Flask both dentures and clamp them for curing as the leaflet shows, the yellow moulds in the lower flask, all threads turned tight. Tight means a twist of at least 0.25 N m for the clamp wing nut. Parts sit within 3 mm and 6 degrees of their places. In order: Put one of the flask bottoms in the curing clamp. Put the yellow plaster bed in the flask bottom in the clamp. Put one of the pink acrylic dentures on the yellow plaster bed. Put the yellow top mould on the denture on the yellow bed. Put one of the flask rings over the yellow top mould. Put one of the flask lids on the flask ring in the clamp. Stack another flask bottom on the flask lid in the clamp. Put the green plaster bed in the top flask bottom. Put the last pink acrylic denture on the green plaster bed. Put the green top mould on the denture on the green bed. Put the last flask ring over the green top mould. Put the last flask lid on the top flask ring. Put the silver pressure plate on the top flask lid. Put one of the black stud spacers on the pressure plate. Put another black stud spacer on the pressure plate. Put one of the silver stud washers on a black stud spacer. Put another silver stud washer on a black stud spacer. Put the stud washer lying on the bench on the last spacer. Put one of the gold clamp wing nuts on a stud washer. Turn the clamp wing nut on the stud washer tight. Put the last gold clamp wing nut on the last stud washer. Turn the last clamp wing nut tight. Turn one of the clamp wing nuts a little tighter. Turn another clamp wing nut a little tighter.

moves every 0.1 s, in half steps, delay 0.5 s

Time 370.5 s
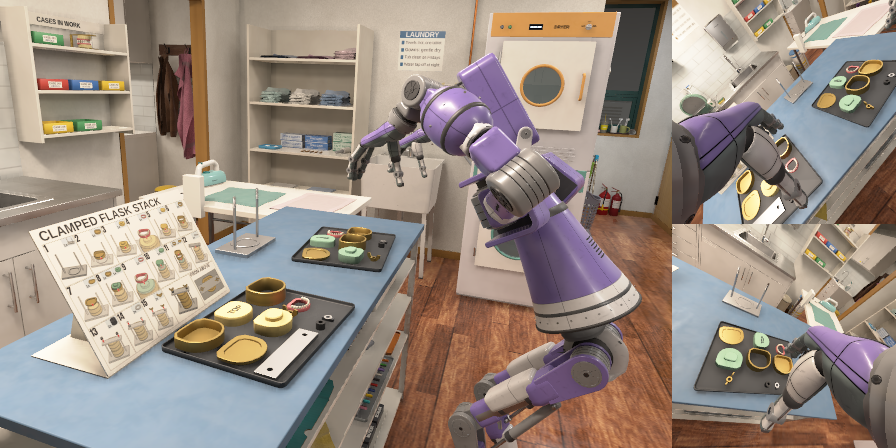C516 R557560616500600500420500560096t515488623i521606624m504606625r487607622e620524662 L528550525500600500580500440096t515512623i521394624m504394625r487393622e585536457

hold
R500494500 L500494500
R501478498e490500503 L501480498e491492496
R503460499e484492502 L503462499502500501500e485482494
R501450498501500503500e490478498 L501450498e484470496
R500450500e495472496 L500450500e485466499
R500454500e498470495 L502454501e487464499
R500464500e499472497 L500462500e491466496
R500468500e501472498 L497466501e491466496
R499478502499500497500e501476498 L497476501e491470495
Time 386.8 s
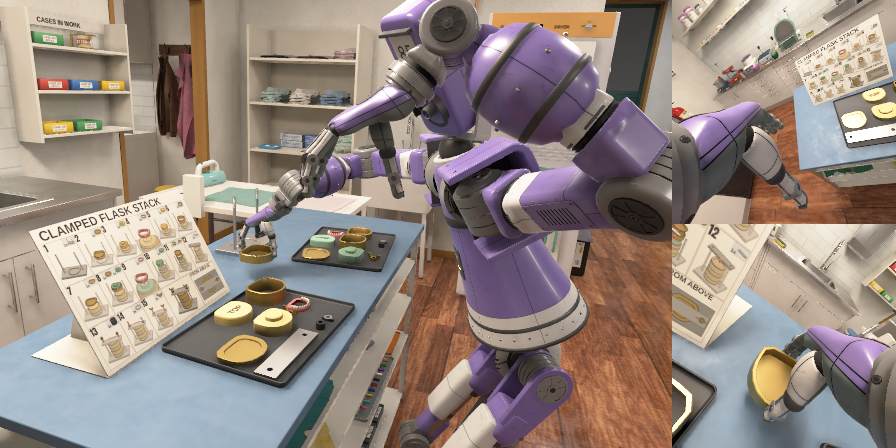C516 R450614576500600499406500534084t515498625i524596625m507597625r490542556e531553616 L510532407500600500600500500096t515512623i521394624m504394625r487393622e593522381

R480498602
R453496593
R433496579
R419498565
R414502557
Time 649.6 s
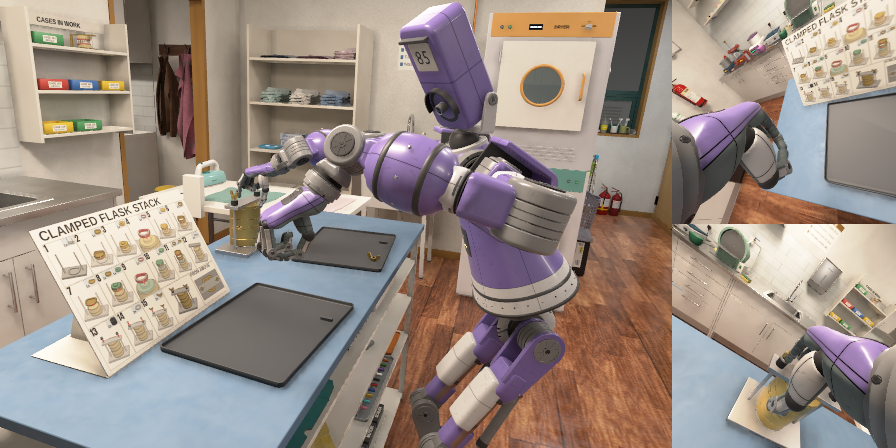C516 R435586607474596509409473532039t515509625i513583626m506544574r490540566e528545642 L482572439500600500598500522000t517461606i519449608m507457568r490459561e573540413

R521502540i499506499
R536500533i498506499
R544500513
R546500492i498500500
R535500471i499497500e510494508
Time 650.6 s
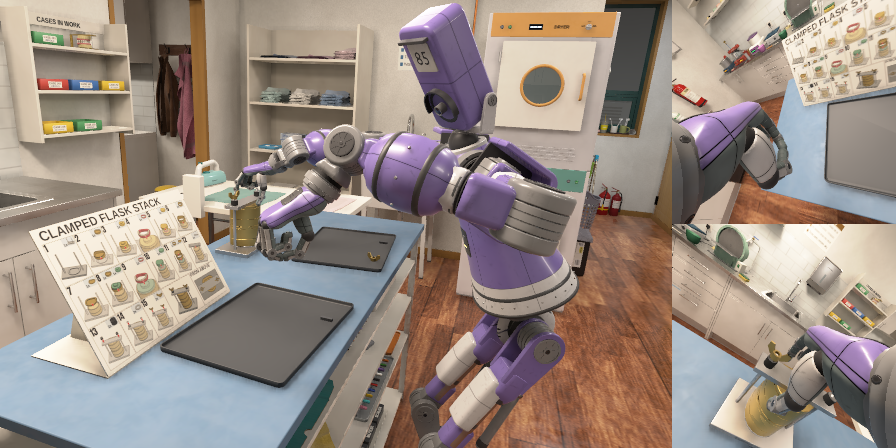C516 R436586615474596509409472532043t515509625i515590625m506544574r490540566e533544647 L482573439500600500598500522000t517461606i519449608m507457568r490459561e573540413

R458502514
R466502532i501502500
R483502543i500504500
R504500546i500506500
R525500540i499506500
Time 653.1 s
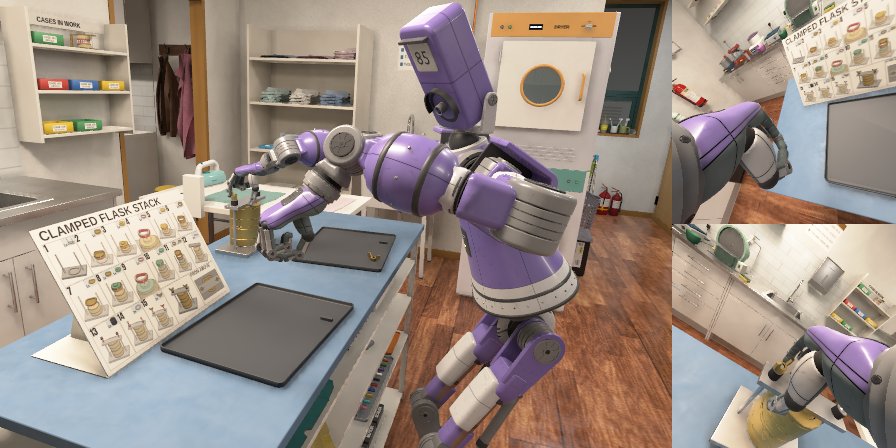C516 R430586615474596509409473531041t515509625i516586625m506544574r490540566e530545644 L482573439500600500598500522000t517461606i519449608m507457568r490459561e573540413

R504472501t500507500
R504446501500500500500t500511500e502474501
R516442498500486500500t500510500
R531456497498468499500t500509500
R540478501499452497500t500501500i500498501
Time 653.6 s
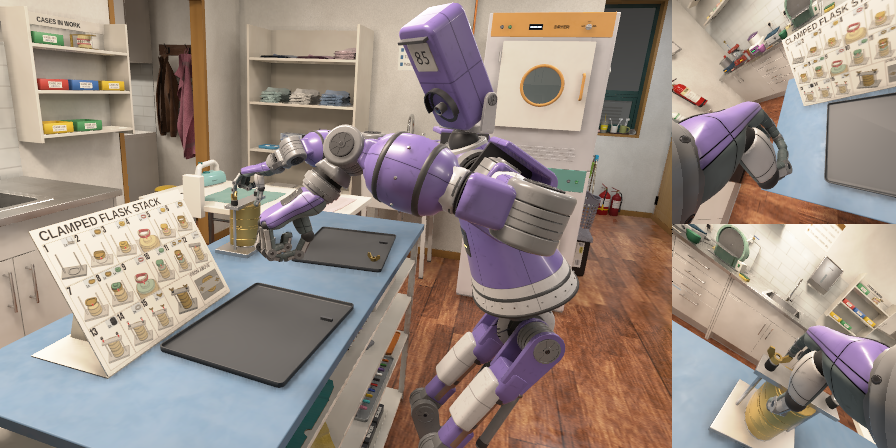C516 R432586616474596509409473531042t515509625i515589625m506544574r490540566e531545645 L482573439500600500598500522000t517461606i519449608m507457568r490459561e573540413

R547492501500442496500t500503499i501489500m500500499r500500499
R548502499500436494500t500498500i500498500m499500500r500500501
R546506498500434496500t500502500i500495500
R546510498500434496500t500502500i500493500m500500501r500500501
R549516500500434496500t500503500i500488500
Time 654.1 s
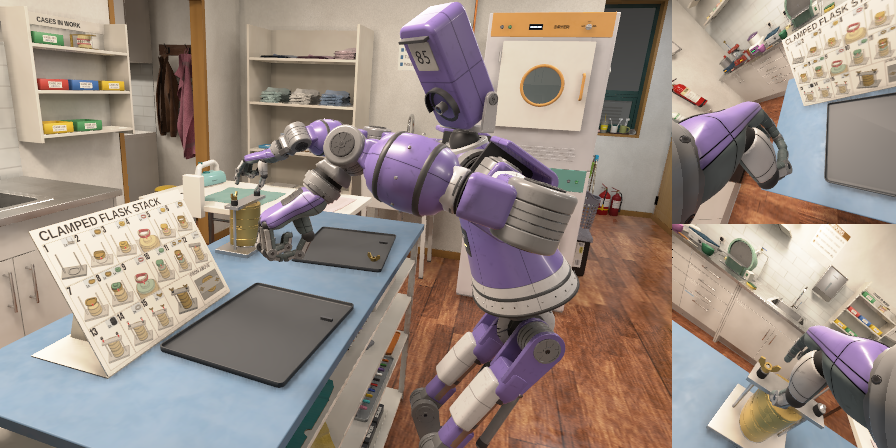C516 R437575616474596504405473516029t515521625i515588625m506544574r490540566e539541651 L482573439500600500598500522000t517461606i519449608m507457568r490459561e573540413

R554520499501434496500t500503500i500488500
R559522497501434496500t501509498i501492498m500500499r500500499
R563526497501434496500t500499500i500498500m500500499
R566530495502434494500t500502499i500496499e504506501
R562530496504434495500t500510497i501486497m500500498r500500498
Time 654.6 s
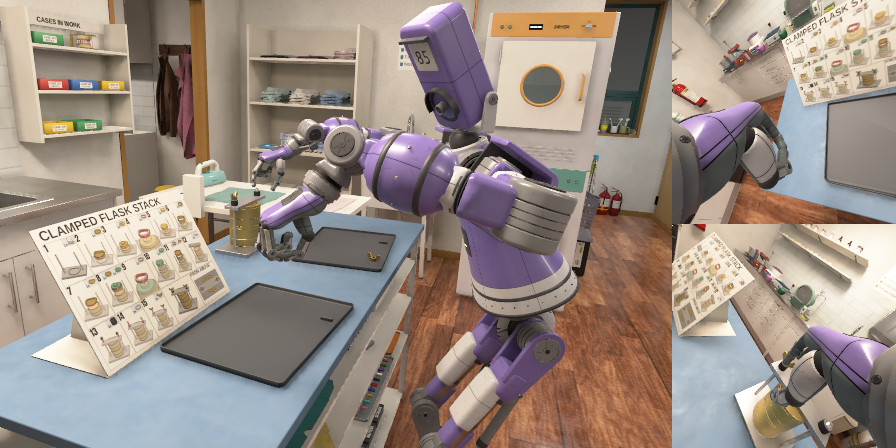C516 R450576615480598491412478459023t515523624i515578626m506544574r490540567e550543657 L482573439500600500598500522000t517461606i519449608m507457568r490459561e573540413

R555528496503434497500t500498500i500501500m500500501r500500501
R553528495503434497500t501507499i501494499m500500499r500500499
R553528495503434497500t500493502i499507502m500500502r500500501
R555528496505432498500m500500501
R553526495505434498500e473500487
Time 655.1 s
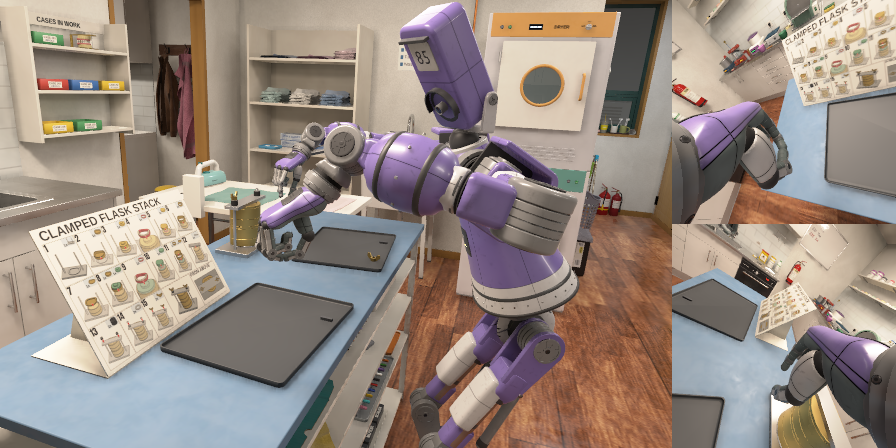C516 R467583614490598484452482414013t515527624i515567625m506543574r490540566e552546658 L482573439500600500598500522000t517461606i519449608m507457568r490459561e573540413

R553526495505434498500t499498501
R553526495504434500500
R553528495506434500500
R553526495506434500500
R553526495504434501500
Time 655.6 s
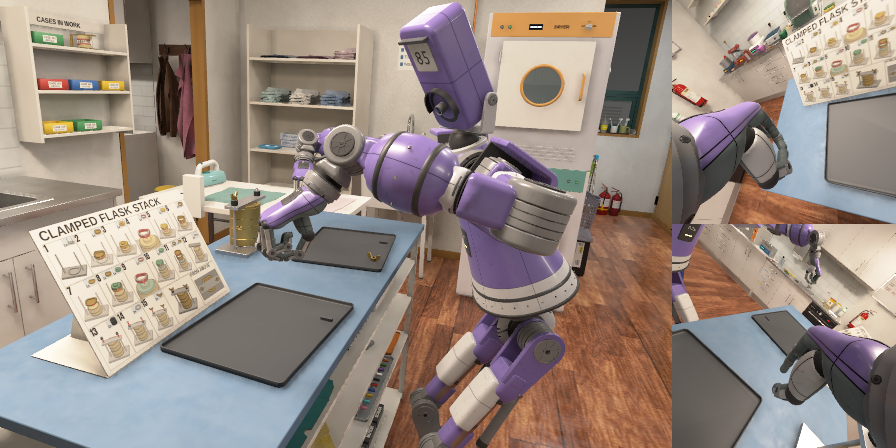C516 R482590613500599485511485402013t516527624i515566625m506543574r490540566e546548656 L482573439500600500598500522000t517461606i519449608m507457568r490459561e573540413

R555526496504434501500
R555526496504434501500e495504496
R553526495503436503500e500498500
R553526495501436503500
R553526495501436503500
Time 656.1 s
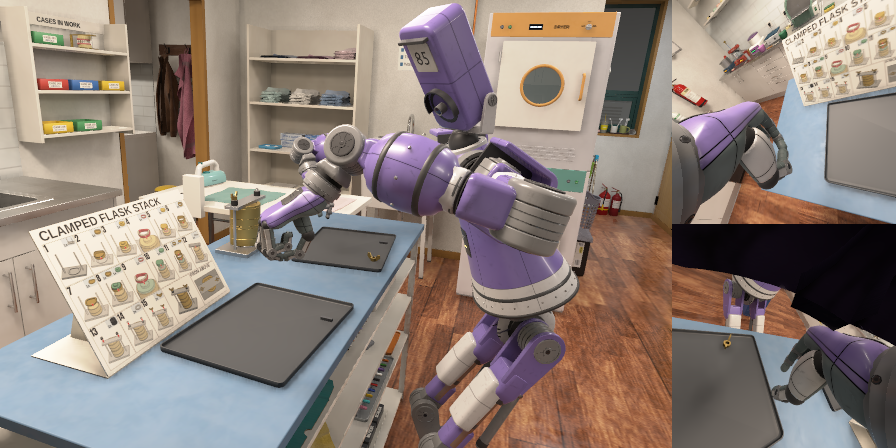C516 R497597612506599492567490426014t515526625i515567625m506543574r490540566e543550654 L482572439500600500598500522000t517461606i519449608m507457568r490459561e573540413

R553524495501436503500
R555524496500436504500
R555526496500438504500
R557528496499436504500e507492505
R555530497499436502500e503492503
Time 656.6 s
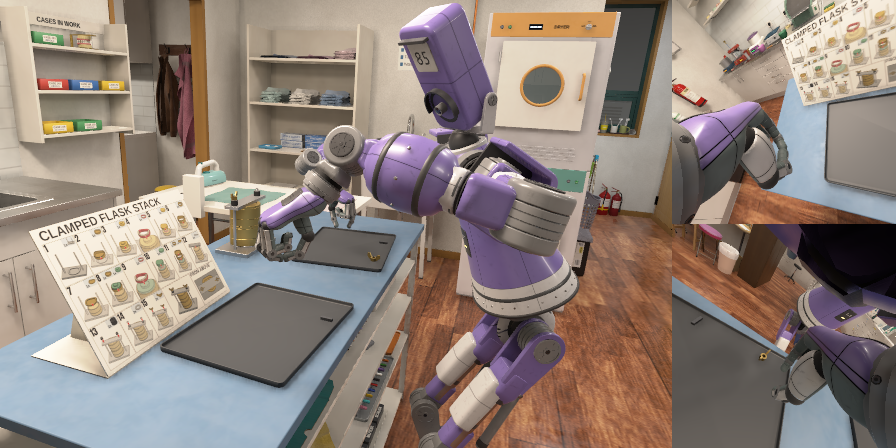C516 R512605611506600498598494479014t515526625i515567625m506543574r490540566e543552654 L482573439500600500598500522000t517461606i519449608m507457568r490459561e573540413

R550534498499438504500
R540542496497450501500e498506499
R527544497498470499500e493504495
R513530499500486500500
R504512500
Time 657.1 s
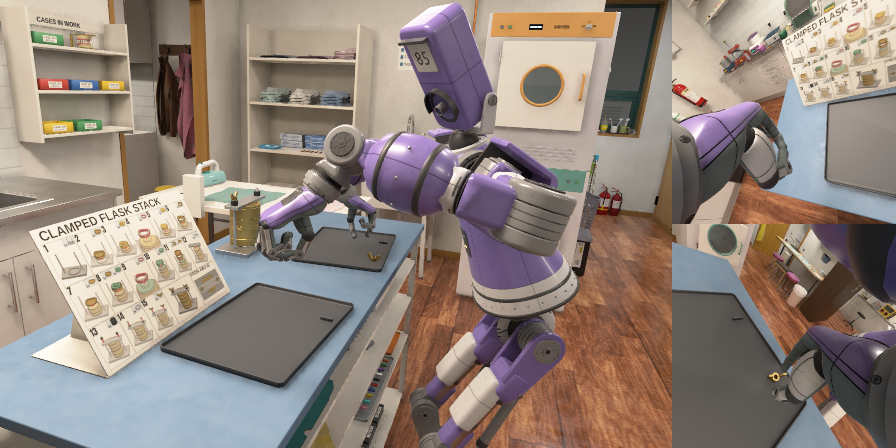C516 R527612610502600501592498540014t515526625i515567625m506543574r490540566e545552655 L482572439500600500598500522000t517461606i519449608m507457568r490459561e573540413

hold
hold
R500516500
R500534500500502500500
R500536500
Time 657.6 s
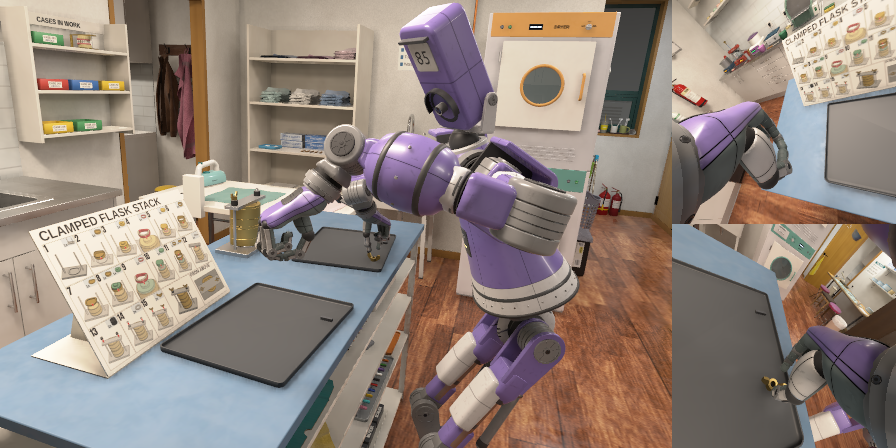C516 R535621610500600500574500568014t515526625i515567625m506543574r490540566e544554654 L482573439500600500598500522000t517461606i519449608m507457568r490459561e573540413

R500528500499502502500
R500514500
R502504501500500500500
hold
hold
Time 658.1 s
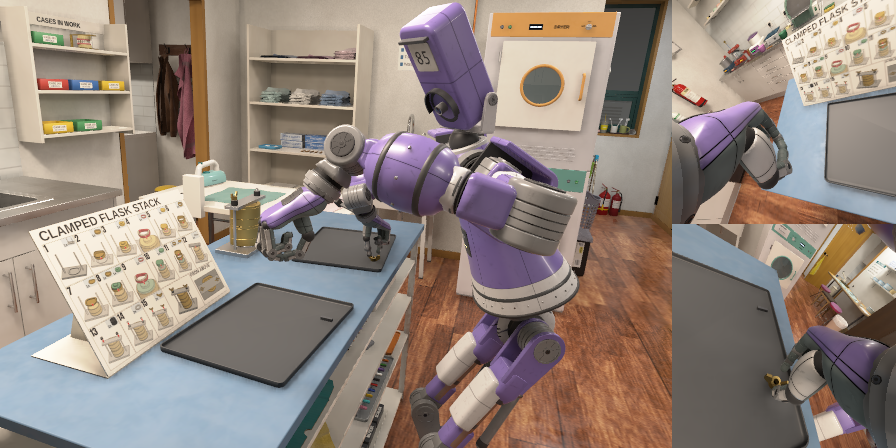C516 R535626610500600500574500567014t515526625i515567625m506543574r490540566e544556653 L482573439500600500598500522000t517461606i519449608m507457568r490459561e573540413

Ri499501500
hold
hold
Rt501500499
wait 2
Rt500499500
Ri500502501
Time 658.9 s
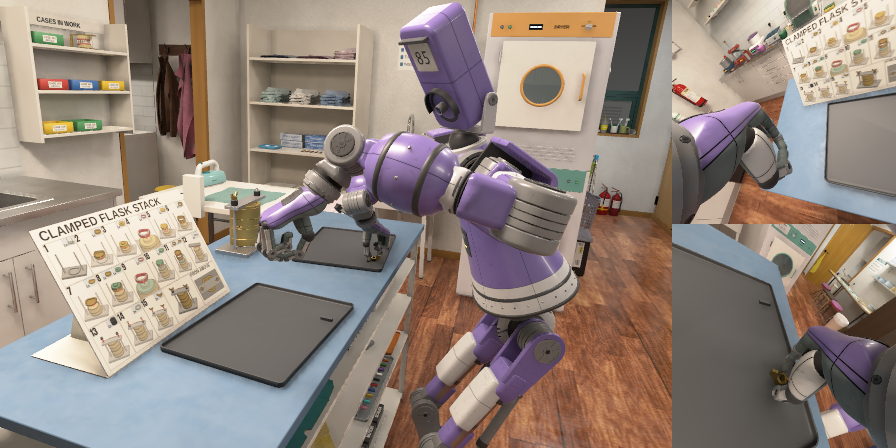C516 R536629610500600500575500567014t515526624i515567625m506543575r490540566e544557653 L482573439500600500598500522000t517461606i519449608m507457568r490459561e573540413

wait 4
Ri500498500
Rt500504501i501494500
R498502499i501493500
R498502499t500504500i501493499
Rt500505500i501492500
Rt499505500i500493500
Rt499502500i500494500
Rt500504498i500494497m500500499
Rt502510496i502489495m500500497r500500498
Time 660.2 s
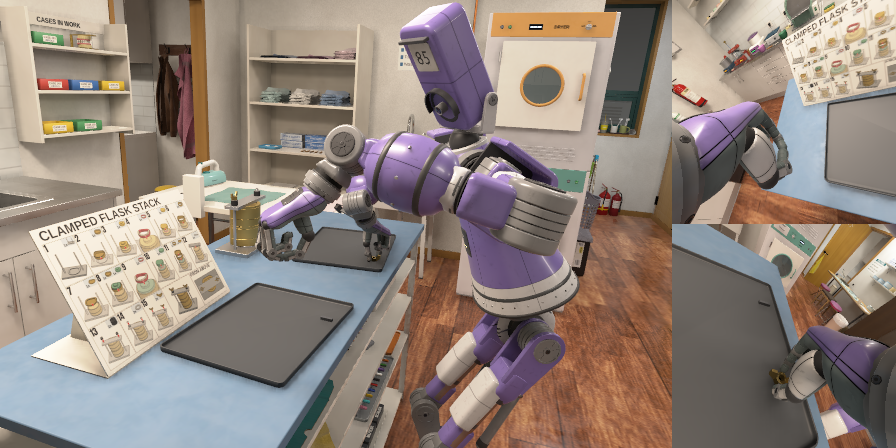C516 R536629610500600500575500567009t515529625i516563626m506543574r490540566e544557653 L482573439500600500598500522000t517461606i519449608m507457568r490459561e573540413

Rt503516495i503486494r500500497
R500500500m500500497
R492478503500508500500t502515496m500500497r500500497
R482452508500516500500m500500497r500500497
R465444514500534500500m500500497
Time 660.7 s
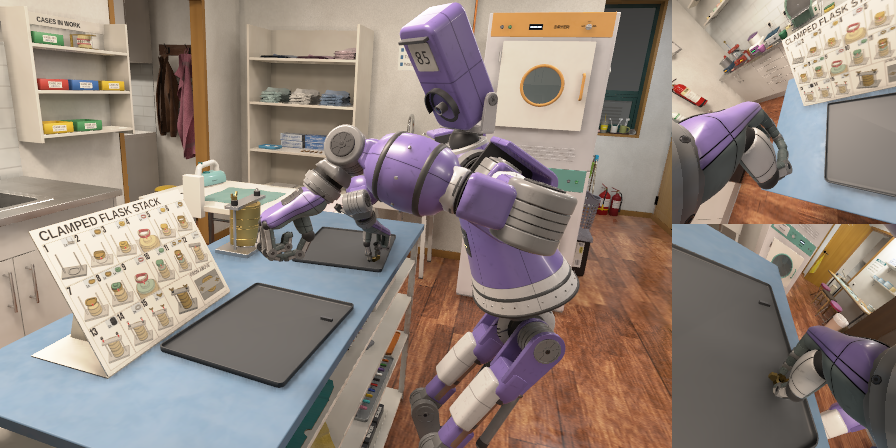C516 R536629610500600500575500567006t515530624i516559625m506544573r490540565e544557653 L482573439500600500598500522000t517461606i519449608m507457568r490459561e573540413

R447452520500554500500m500500497r500500497
R438460523500564500500
R437462525500564500500m500500497r500501497
R437462525500564500500e499480502
R437462525500564500500m500500497
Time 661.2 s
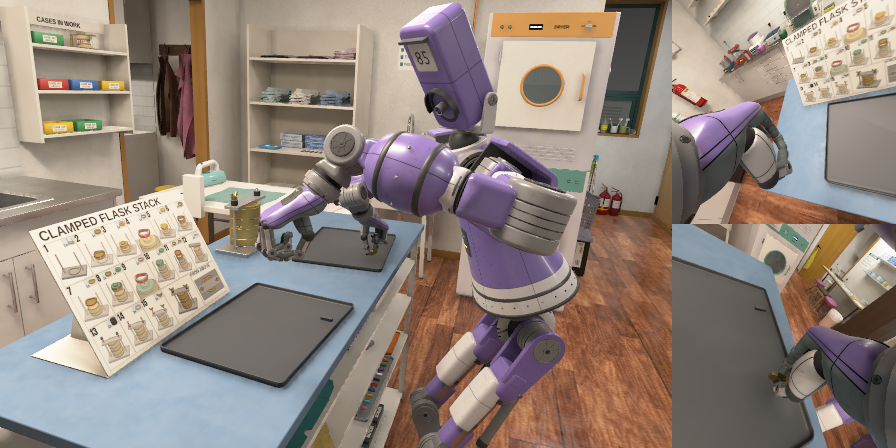C516 R531621611500600500583500556005t515531624i517559625m506544569r490540561e546553655 L482572439500600500598500522000t517461606i519449608m507457568r490459561e573540413

R437462525500564500500m500501498r500501499
R439464526499562502500
R437464525502564501500
R437462525502564501500t503514496m500500499r499501499
R437462525502564501500
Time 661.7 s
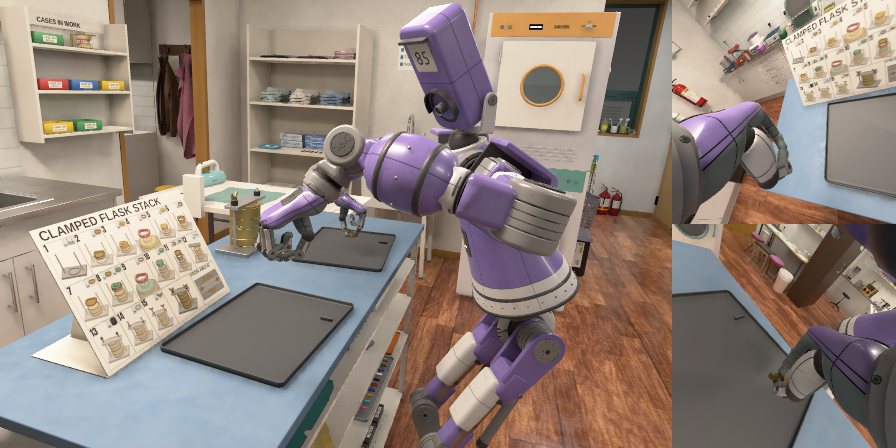C516 R514610618500600500600500496005t515531624i517559625m507544565r490541557e546549655 L482573439500600500598500522000t517461606i519449608m507457568r490459561e573540413

R437462525500564500500e486484492
R437462525499564502500
R437462525501562503500
R439462526502562501500
R437462525500564500500
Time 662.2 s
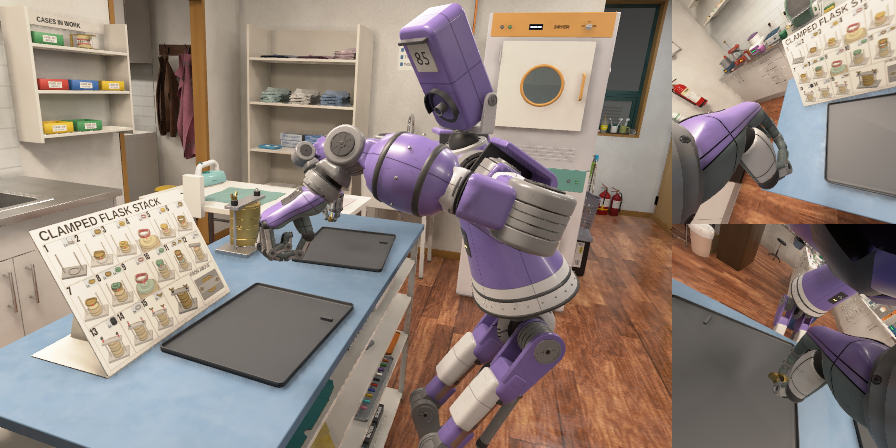C516 R496599625501600500580500440005t516531624i517559625m507545563r490543556e543547654 L482572439500600500598500522000t517461606i519449608m507457568r490459561e573540413

R437462525499564502500
R437462525501564503500e486480492
R432462527502564501500
R429464528502564501500
R430470526502564501500
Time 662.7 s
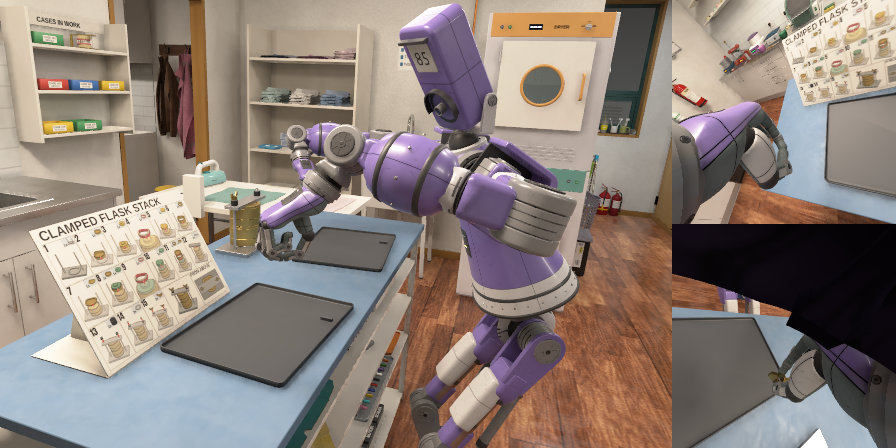C516 R479589632501600500530499405005t516531624i517559625m507545563r489543556e539544651 L482572439500600500598500522000t517461606i519449608m507457568r490459561e573540413

R430474526502566501500
R432484527502566501500
R436492527501564503500
R437498525501564503500e488490491
R435506524502562501500e484490481
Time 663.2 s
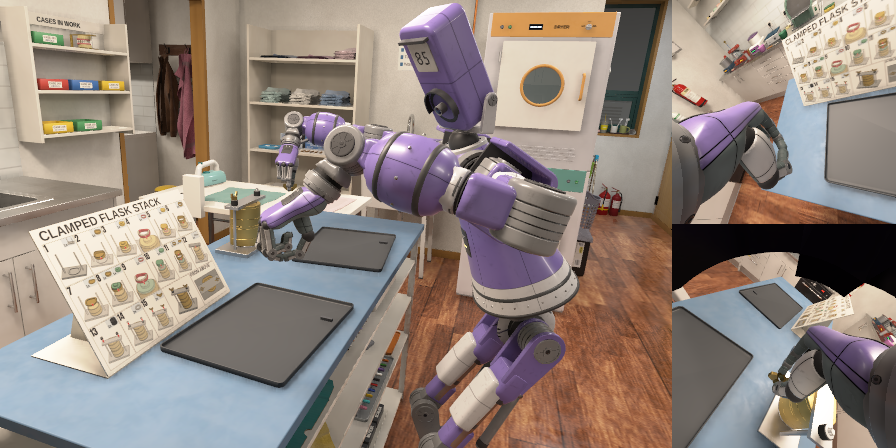C516 R460579639501600500470500405005t516531624i517559625m507545563r489543556e534539647 L482573439500600500598500522000t517461606i519449608m507457568r490459561e573540413

R439516524502554501500
R450528519502544501500
R470524512502526501500
R488512504504510501500
hold
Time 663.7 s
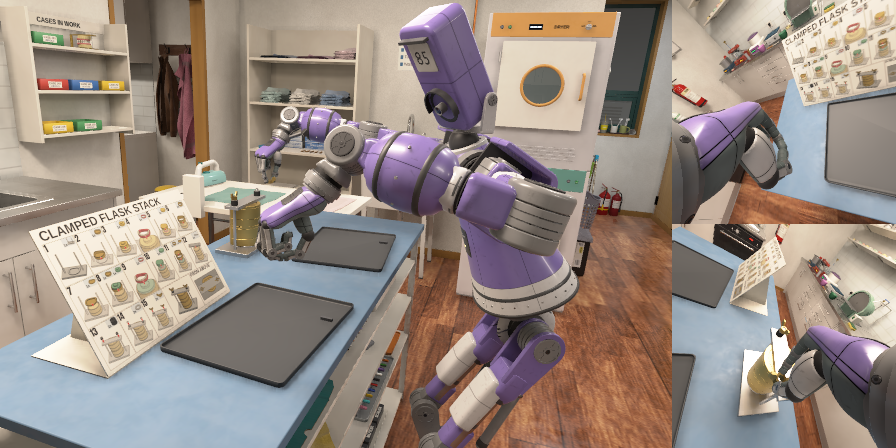C516 R442576646501600499420500440005t516531624i517559625m507545563r489543556e529537642 L482572439500600500598500522000t517461606i519449608m507457568r490459561e573540413

hold
R498506499
R496510500
R496512500
R497512501
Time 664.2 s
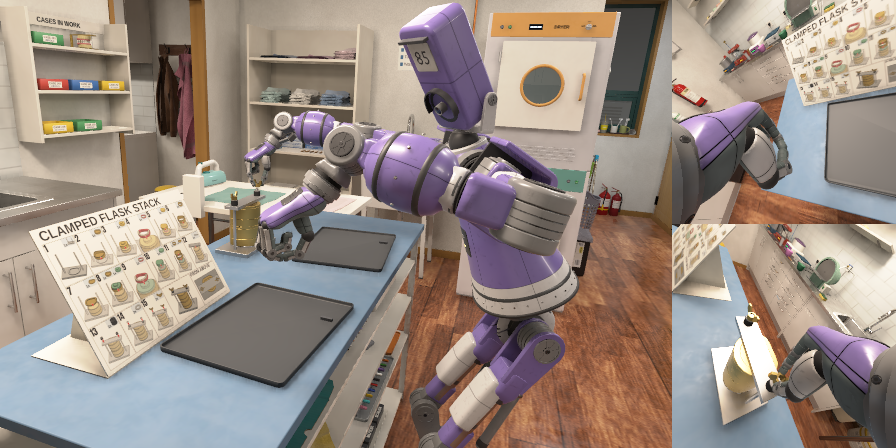C516 R435580649500600500409500459005t516531624i517559625m507545563r489543556e525538639 L482573439500600500598500522000t517461606i519449608m507457568r490459561e573540413

R500508500
R501502498500504500500
R500500500500530500500
R499500502500556500500
R502502501500570500500t504515496i501488496
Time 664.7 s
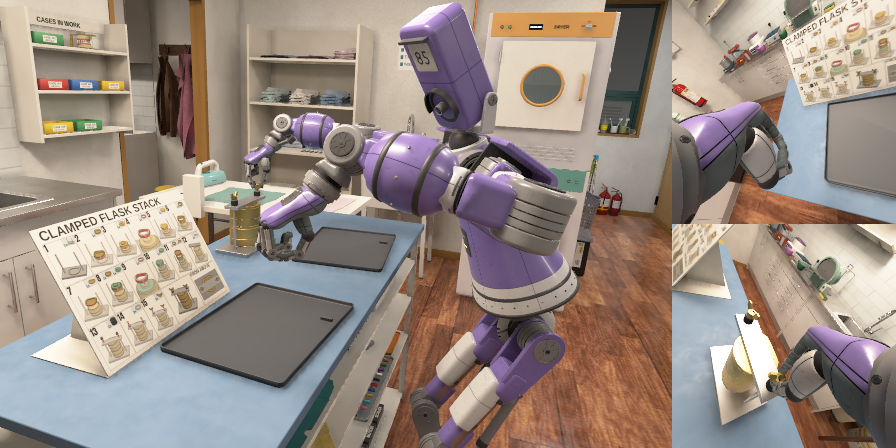C516 R434583649500600500409500458005t516531624i517559625m507545563r489543556e524539638 L482573439500600500598500522000t517461606i519449608m507457568r490459561e573540413

R500502500500578500500e526466516
R499500502499572502500
R499500502499544502500
hold
hold
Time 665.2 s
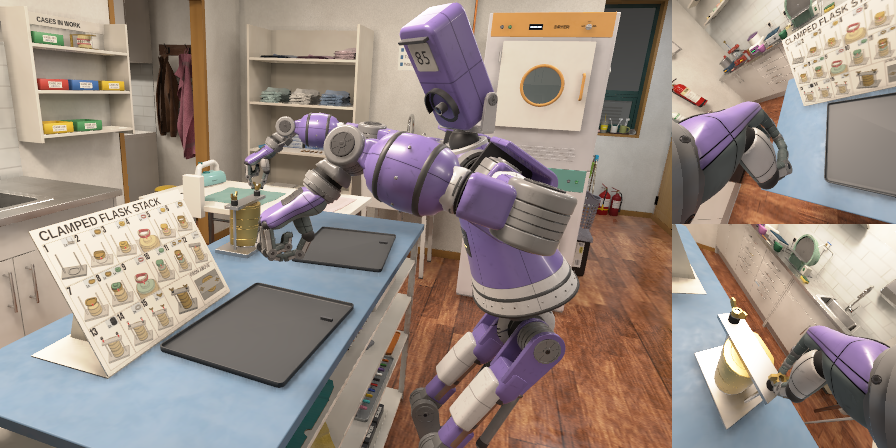C516 R435583649500600501400500493005t514532624i517559625m507545563r489543556e532537645 L482573439500600500598500522000t517461606i519449608m507457568r490459561e573540413

hold
R500502500t503510497i501492497
R503502499t501502499i500498499
R504502501500502504500t500499500i500501500
R504502501502504511500t500498500i500501500
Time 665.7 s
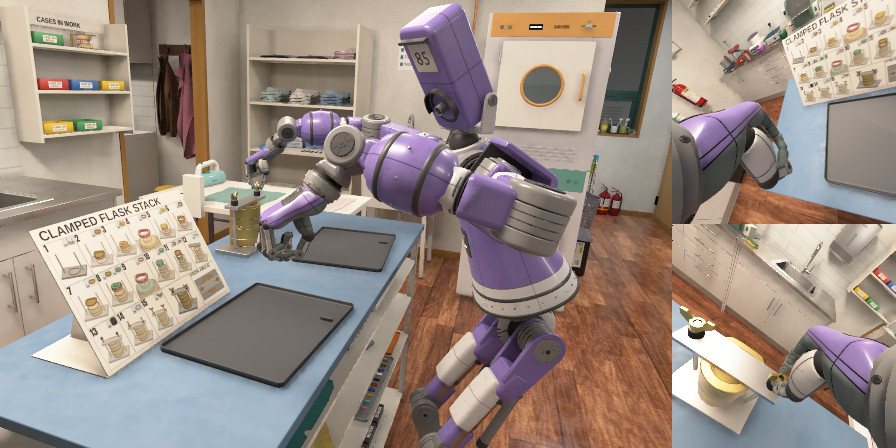C516 R435583649500600500404500526005t515532624i516559625m507545562r489543556e533532646 L482572439500600500598500522000t517461606i519449608m507457568r490459561e573540413

R504502501503504514500t500498500i500501500
R504502501505502515500t500497500i500502500
R504502500505502515500t500493500i499507500m500500502r500499502
R506502500503504514500t500489500i499513499m500499507r501498506
R509502499503504514500t500485500i499516500m500500507r501497507
R509504499504504512500t500485500i499516500m500500506r500498506
